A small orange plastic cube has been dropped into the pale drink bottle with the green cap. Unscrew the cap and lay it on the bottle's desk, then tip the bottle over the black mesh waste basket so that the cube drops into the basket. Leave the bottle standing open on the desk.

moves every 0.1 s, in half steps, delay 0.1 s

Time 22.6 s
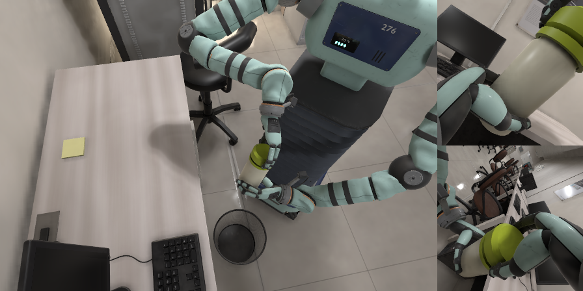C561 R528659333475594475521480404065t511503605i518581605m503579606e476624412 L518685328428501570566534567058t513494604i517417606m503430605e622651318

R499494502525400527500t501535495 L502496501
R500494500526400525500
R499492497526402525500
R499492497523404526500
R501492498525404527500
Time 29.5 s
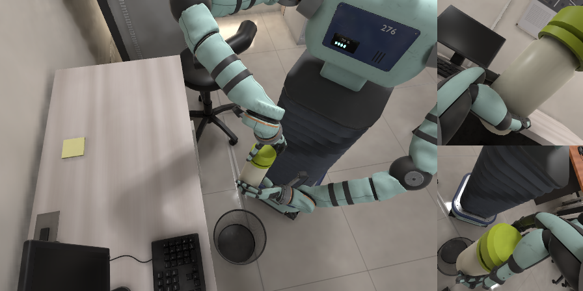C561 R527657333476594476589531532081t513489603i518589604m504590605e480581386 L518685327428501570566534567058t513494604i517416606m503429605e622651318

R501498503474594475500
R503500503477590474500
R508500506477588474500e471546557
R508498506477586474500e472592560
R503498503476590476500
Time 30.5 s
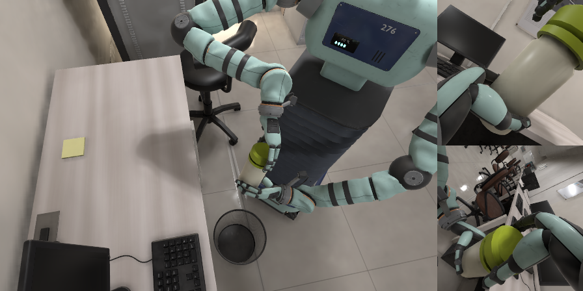C561 R528658333479595477502476403081t513489603i518589604m503590605e474614408 L518685328428501570566534567058t513493604i517416606m503429605e622651318

R504494502473600477500
R502494501473600477500
R502494501476592480500
R501496503483576485500
R500496504490550493500
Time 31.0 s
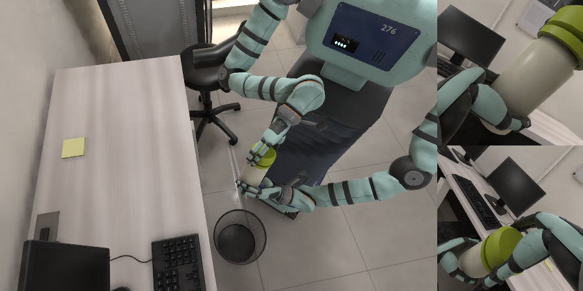C561 R528657332480595475421469447081t513489603i518589604m504590605e507655405 L519685328428501570566534567058t513493604i517416606m503429605e622651318

hold
hold
Lt502467493i500511502
Ri500499501m500499500
R503496503t500505501i500490501m500495500
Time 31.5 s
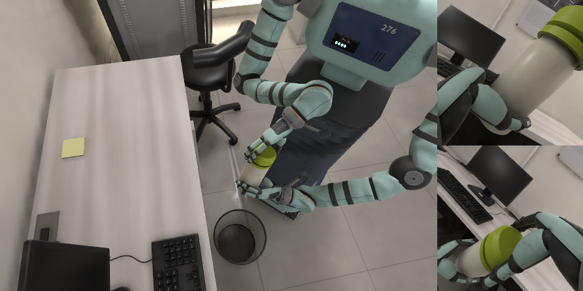C561 R528657332478594475414469460081t513489603i518589604m503590605e520661405 L518685327428501570566534567058t513493604i517415606m503429605e622651318

Ri500491501
Rt500506501m500495500
Rt500507500i500495500m500495500
Ri500494500m500495500
Rt499503500i500499500m500495500
Rt499499500m500495500
Rm500495500
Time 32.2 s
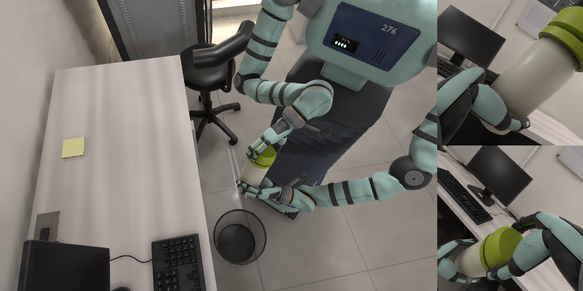C561 R528657332477594475414469460069t513498604i518579605m504580605e520661405 L519685327428501570566534567058t512493604i517415605m503429605e622651318

Rt500504500i500497500m500499500
Rt501519501i500489501m500496500
Rt502531499i499481500m500492500
Rt502537496i499476499m500488499
Rt502535496
Rt502535495i499476498m500487499
hold
R499498502500502500500
hold
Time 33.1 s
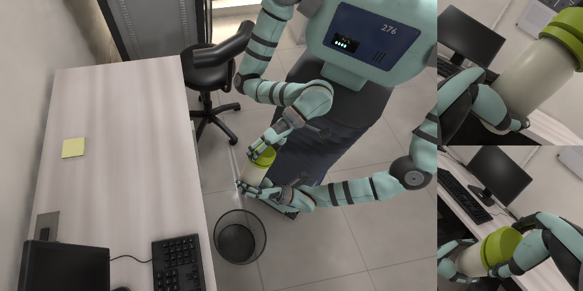C561 R528657332477594475414469460064t513502605i518577605m503579605e520661405 L519685327428501570566534567058t512493604i517415605m503429605e622651318

hold
L501496503t504467494m501508499
L500496504501500503500
R502498501501490503500 L498496504503500503500
R504498502504476506500e462488507 L498496504503500503500
R504496502511450514500 L498496504
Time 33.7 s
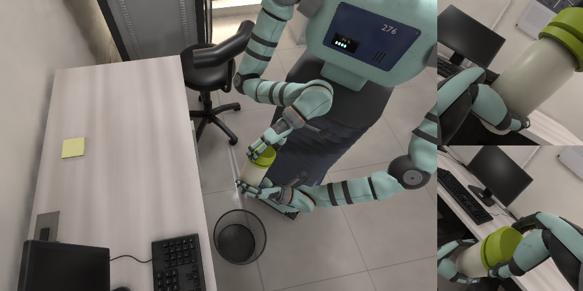C561 R528657332477594475415468458064t513502605i518577605m503579605e519660405 L518685328429499570566534567058t512493604i517415606m503429605e621651318

R505498503519420522500
R504498506523404526500
R500498509525400527500
R500498509526400525500
R501498507526400525500
